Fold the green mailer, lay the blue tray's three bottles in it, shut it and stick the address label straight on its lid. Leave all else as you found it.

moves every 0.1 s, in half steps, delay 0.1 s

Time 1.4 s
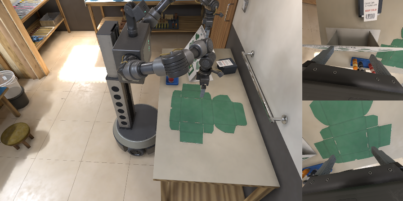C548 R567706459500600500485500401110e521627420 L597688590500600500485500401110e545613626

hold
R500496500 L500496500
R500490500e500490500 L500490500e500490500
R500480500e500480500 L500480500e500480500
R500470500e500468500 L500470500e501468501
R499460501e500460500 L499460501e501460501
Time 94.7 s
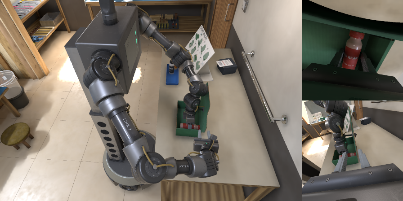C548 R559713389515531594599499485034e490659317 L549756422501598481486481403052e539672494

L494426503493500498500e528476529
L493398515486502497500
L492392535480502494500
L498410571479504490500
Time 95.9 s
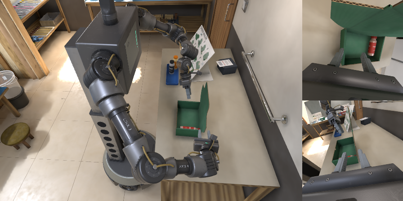C548 R559713389515531594599499485034e490659317 L553726471523589459476465410052e532664565

L521508643515486475500
L521514643519482474500e419472600
L518516638520480472516e416474589
L505516615519480474500e419484569
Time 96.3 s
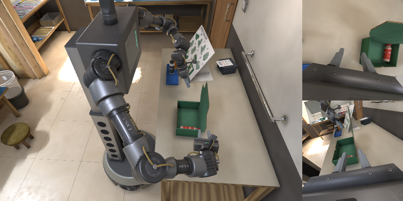C548 R559713389515531594599499485034e490659317 L557728499541587471480478405052e517658585

L490512590515478478500
L483508569512478480500e416512539
L482508559510480482500e405528528
L476506548509482483500e401544515
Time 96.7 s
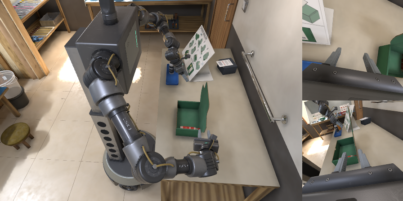C548 R559713389515531594599499485034e490659317 L555731517556582487492490401068e500660593

L475502538507482485500e405560497
L475502532506482486500e406578477
L475504532505482487500e400588460
L474506533505482487500e399586450
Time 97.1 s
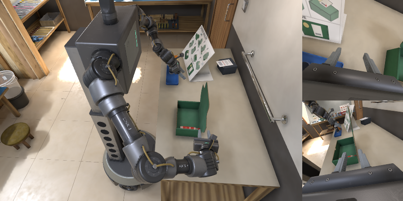C548 R559713389515531594599499485034e490659317 L549731524564577498502495400068e482672591

L465508539507478482500e377592429
L445510558510466473500e332594403
L420512582513454468500e300574392
L407510597516448465500e296540394
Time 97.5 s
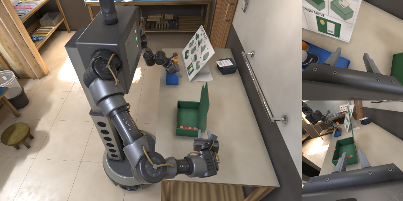C548 R559713389515531594599499485034e490659318 L541733533572568512519498402068e453687576

L406506604516452465500e314504410
L411502613513458471500e347476439
L431500596509470478500e403468474
L463498557505484487500e453478492
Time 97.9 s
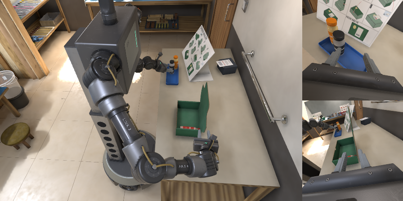C548 R559713388515531594599499485034e490659317 L523734554576551541547501412068e424684565

L490500518e487494495
L500500500
hold
L503502500
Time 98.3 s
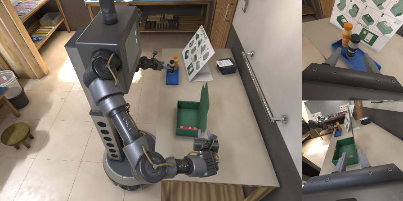C548 R559713389515531594599499485034e490659317 L520734559576547545551500414068e422683564

L524524516
L547548532
L560552537
L556544535500500500468
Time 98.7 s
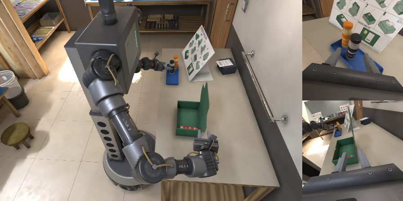C548 R559713389515531594599499485034e490659317 L526740562576547545551500414068e429686567

L535524522
L513508507
hold
hold
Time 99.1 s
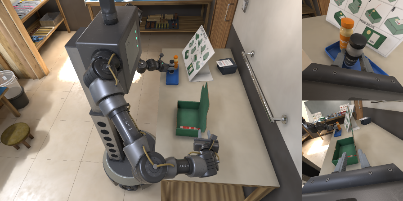C548 R559713389515531594599499485034e490659317 L532744566576547545551500414041e433687568

hold
L500496500
L497472497
L496444490499502501500
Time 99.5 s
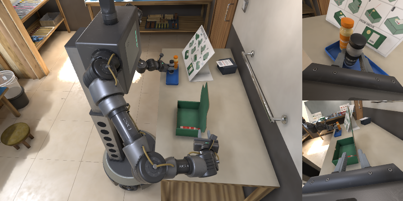C548 R559713389515531594599499485034e490659317 L532744566576547545551500414040e433686568

L512438461496514510500
L536450427493528518500e532492530
L557470401490538527500e563500537
L568484388488544531500
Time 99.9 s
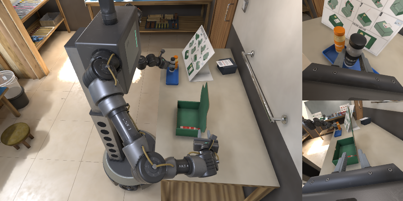C548 R559713389515531594599499485034e490659317 L535733556576555534540500409040e437685573

L566492390487544529500
L559494397487542527500
L549494409488538525500
L540494423491532522500e655422581
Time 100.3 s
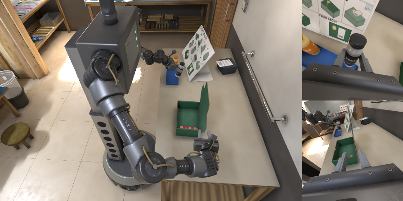C548 R559713389515531594599499485034e490659317 L548731535570571507513497401040e460681585

L531498434491526520500e658414564
L527498441493524518500e655422537
L521498435490524521500e648440510
L516496421487524524500e635472476
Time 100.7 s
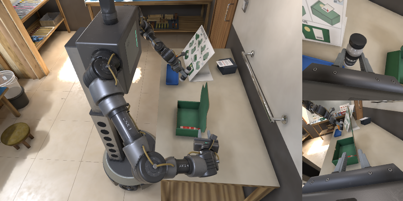C548 R559713389515531594599499485034e490659317 L555730521561579491495493400040e489668592

L512494408487524527500
L502488390485524528500
L490484371481522529500
L482484357480520531500e604518406
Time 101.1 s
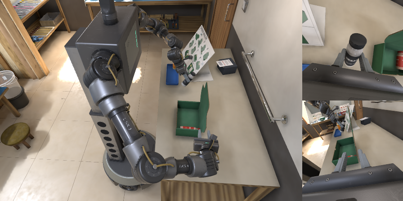C548 R559713389515531594599499485034e490659317 L557728502544586474481481404040e511670580

L479486354480518531500e597514399
L479490354487514529500e599506386
L478496358494508528500e599496375
L480500358501504527500e604478359
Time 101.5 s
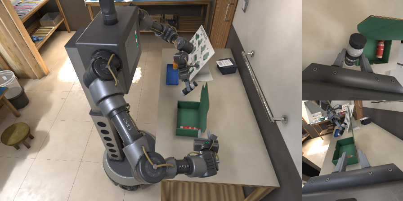C548 R559713389515531594599499485034e490659317 L553726474523589460476465409040e530671559

L480506361507502524500e597464349
L482508360509500524500e586452341
L482508365511500523500e560460340
L488506404507500516500e529478383
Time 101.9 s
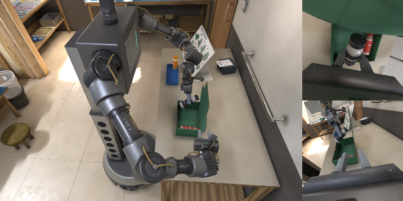C548 R559713389515531594599499485034e490659317 L550728446507593464481466408040e547664528

L493502455504500507500
hold
hold
L498498504
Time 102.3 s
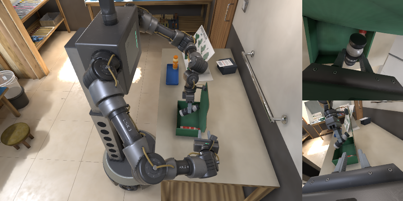C548 R559713388515531594599499485034e490659317 L548729437502594467483468407040e548663520

L501510499500498500500
L510548493510496502500
L514580492517494503500
L514588495517494503500
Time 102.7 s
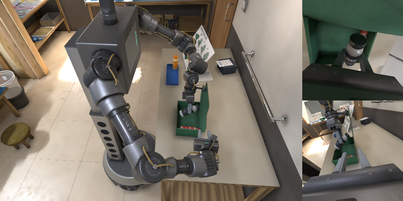C548 R559713389515531594599499485034e490659317 L550734436502595470485471406040e547665516

L511576497513496502500
L507562499
L503550500504500499500
L501548501504500499500
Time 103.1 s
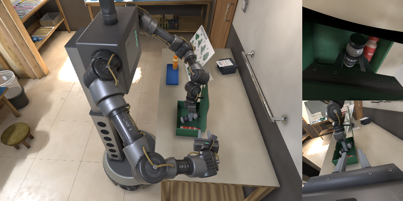C548 R559713389515531594599499485034e490659317 L552749435501597478487478403041e543670510

L501542501504500499512
L503528500
hold
L500500500
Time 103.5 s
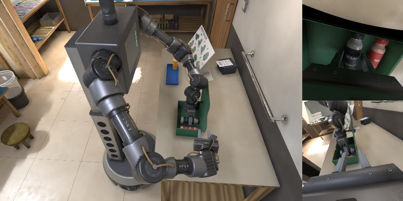C548 R559713388515531594599499485034e490659317 L552756435501598480487480403053e542672508

L497486500
L496454501497500500500e517480515
L496422504493500498500e523470533
L493398518485502495500e525470564
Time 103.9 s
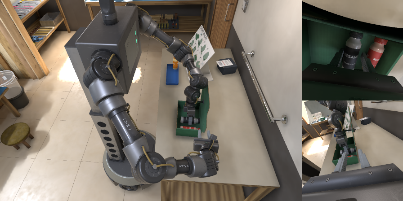C548 R559713389515531594599499485034e490659317 L551751435502598479487479403053e544669511

L491396539479504492500e518476594
L497414575479504487500e504482629
L503438605479504481500e487486654
L509460625482502478500
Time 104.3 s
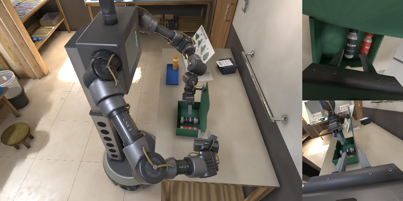C548 R559713388515531594599499485034e490659317 L550732445508594466483468407053e545665534

L511472633488500476515
L510482637493494476500
L503492639501488475500
L494502641508480473500
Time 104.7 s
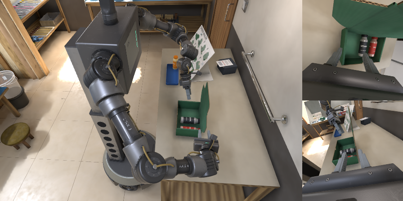C548 R559713389515531594599499485034e490659317 L552727471524589460479464409068e533663565

L488508641513472473500
L486514635516466473500
L483516627516466476500e393494588
L484514604515472481500
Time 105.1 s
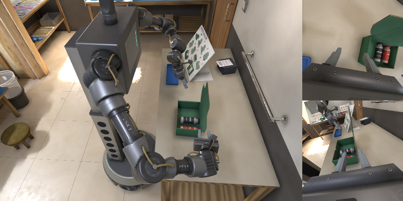C548 R559713389515531594599499485034e490659317 L550729498546585474492475403068e514662585

L488508578512478483500e398512550
L492506561509482486500e392532532
L493506556509484489500e382548516
L496504559507484487500e373562497
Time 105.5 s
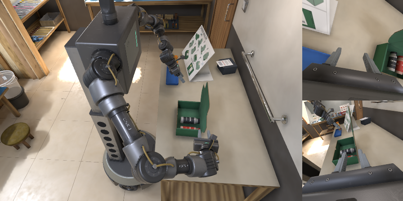C548 R559713389515531594599499485034e490659317 L547731514556582488504483402068e494666592

L494506569510480485500e360580476
L493508579512478483500e361578459
L491510586512476483500e371566455
L489512599515472481500e392544462
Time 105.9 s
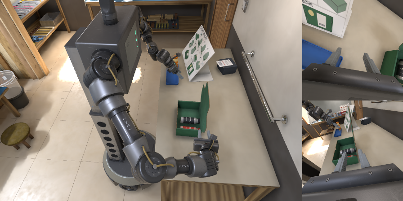C548 R559713389515531594599499485034e490659317 L545732527564577501516489402068e469678587

L483514621519466476500e407528470
L476514637520462472500e421512478
L469512644523458469500e417510480
L456508639520458469500e407510467
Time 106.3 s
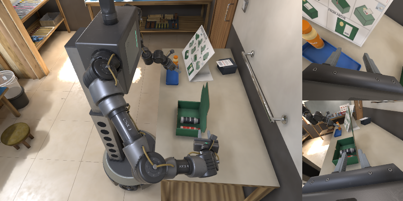C548 R559713389515531594599499485034e490659317 L541734551571565525536496407068e453680584

L438502632522458471500e385514447
L440498599519468476500e397514444
L462498553512482486500e439512459
hold
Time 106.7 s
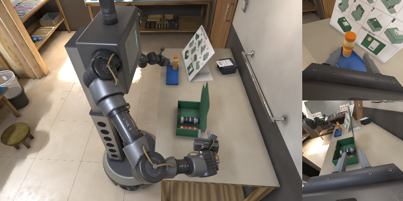C548 R559713389515531594599499485034e490659317 L530735574572548550557500418068e435681576

hold
hold
hold
hold
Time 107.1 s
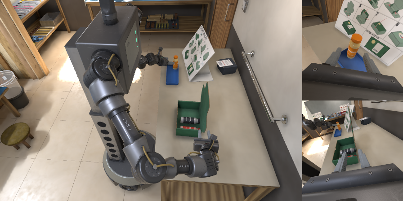C548 R559713389515531594599499485034e490659317 L530735574572547551558500418068e435682576

L529522513
L559542530
L570548538
L556540535500500500469
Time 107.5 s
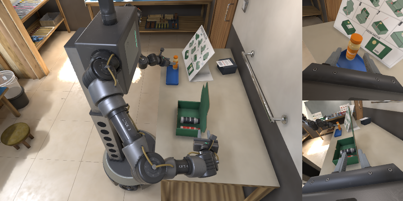C548 R559713388515531594599499485034e490659317 L537740578572547551558500418068e442684577

L532522522
hold
hold
hold
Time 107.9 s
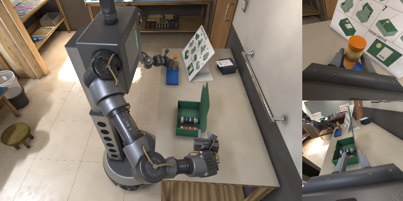C548 R559713389515531594599499485034e490659317 L542744582572547551558500418041e445684577

hold
L500494500
L496468496
L493442484499502501500
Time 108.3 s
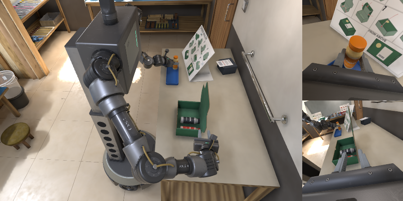C548 R559713389515531594599499485034e490659317 L542743582572547551558500418040e445684578

L500436445494512508500
L509450403488524517500e509486519
L517470370483534522500
L522484355480538525500
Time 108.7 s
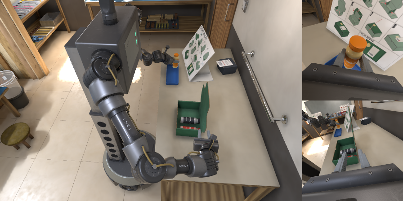C548 R559713389515531594599499485034e490659317 L543732568573555540549499413040e446681581

L522490346480540528500
L520490348480540528500
L516490372483536522500
L511494401485528517500
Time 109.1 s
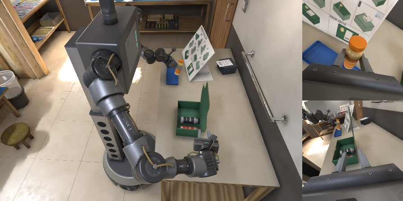C548 R559713389515531594599499485034e490659317 L547730539569572513525493403040e457683582

L509494414487524515500
L508494415487522515500e633434555
L506496422490520515500e655424546
L502498429490518515500e658428523
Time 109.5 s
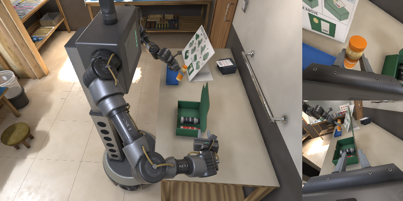C548 R559713389515531594599499485034e490659317 L550728522562578496510487401040e480673590

L500498436490518515500e643446496
L501500438490518515500e621472476
L505498415488524520500
L510494383485532525500
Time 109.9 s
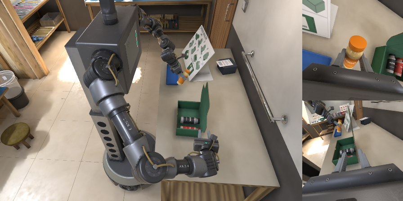C548 R559713389515531594599499485034e490659317 L550728508554583483499480402040e504667586

L513490360484536529500
L513490352484536532500e610508395
L508494349488530534500e607502378
L500500353495520535500e608494361
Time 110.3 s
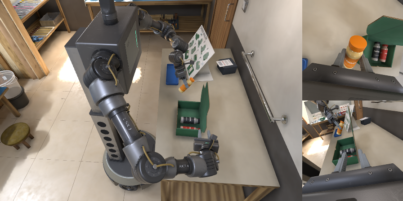C548 R559713389515531594599499485034e490659317 L553726481531588463481468407040e527669566

L492506356505510537500e612472343
L489510361512504536500e604452331
L492508399511500526500e571456371
L495504452507500513500
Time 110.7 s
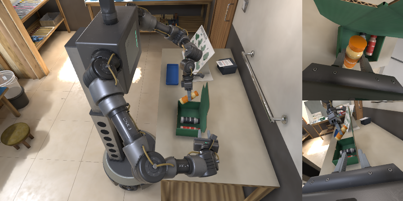C548 R559713389515531594599499485034e490659317 L552728453506593465483466407040e546662535

hold
hold
L498498504
hold
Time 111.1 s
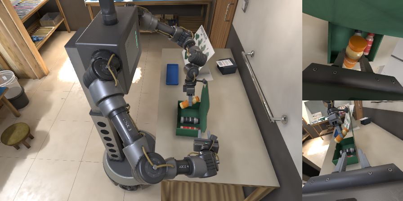C548 R559713389515531594599499485034e490659317 L551728450503594466484467407040e547662534

hold
L500500497
L500500500
hold
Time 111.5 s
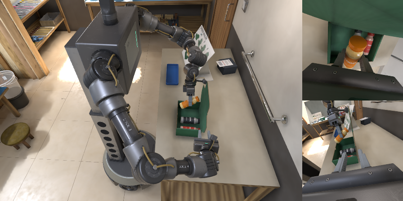C548 R559713388515531594599499485034e490659317 L551728449503594466484467407040e547662534

hold
hold
hold
L506540503508498503500
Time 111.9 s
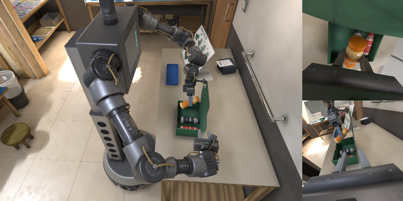C548 R559713389515531594599499485034e490659317 L551728450503594466484467407040e547662533

L511578506517498503500
L511592506518498505500
L508578503514500503500
L503562503508500500500
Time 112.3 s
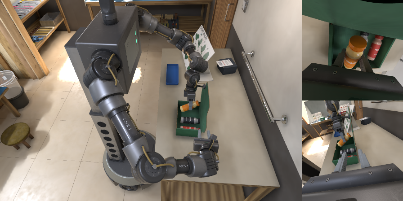C548 R559713389515531594599499485034e490659317 L553742450501597475486476404040e545667526

L500552503506500500500
L500548503504500499500
L499544501504500499512
L496530501e495508491
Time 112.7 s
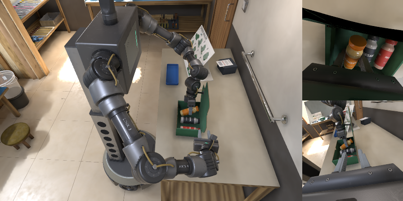C548 R559713389515531594599499485034e490659317 L553753451501598480485480403040e542671523

L500512500
hold
L500494500
L500462500497500500500
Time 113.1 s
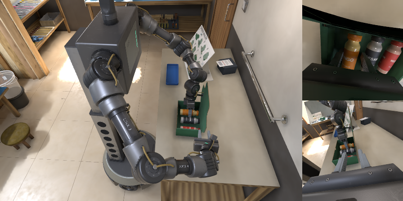C548 R559713389515531594599499485034e490659317 L553756451501598481485481403052e543671523

L499426501493500498500
L497400514486500497500
L494394528479506492500
L499408545469520480500e487474631
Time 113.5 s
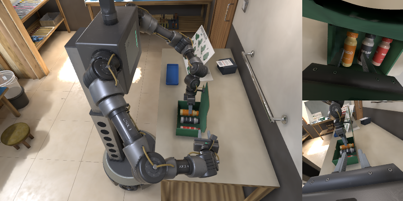C548 R559713388515531594599499485034e490659317 L553741452503597474485475404052e545666533

L503430558461534468500e457486660
L507454562460544458500e428496671
L513466560461548454497
L516472557461550451500
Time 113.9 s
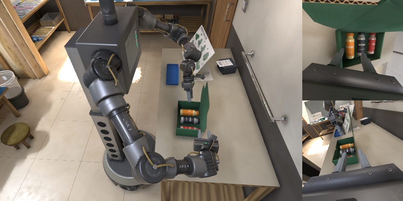C548 R559713389515531594599499485034e490659317 L554728463514585450456460420052e534664563

L520472556461550451500
L524472557463550450500
L531472559462548448500
L536474557462548448500
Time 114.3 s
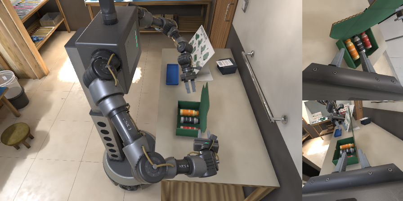C548 R559713389515531594599499485034e490659317 L557723473517564425421464451049e519661582

R503500503500498503500 L541470552461548451500
R513502507501498507500 L563462531463550453500
R524504513503498511500 L578456509466546455500
R521504510501500510500 L560468496477530470500
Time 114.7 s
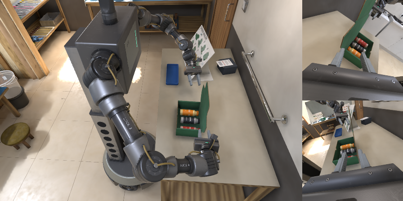C548 R560713390513531594599502486034e494659320 L567716482507538408402487487049e521658581

L524486496
R500498500
L494496500500500500500
hold
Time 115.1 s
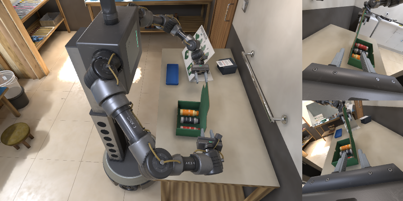C548 R563714391512531594599505486034e496659321 L573713482501531405400495497049e523658579

hold
hold
L500500500
R497500497 L497498503
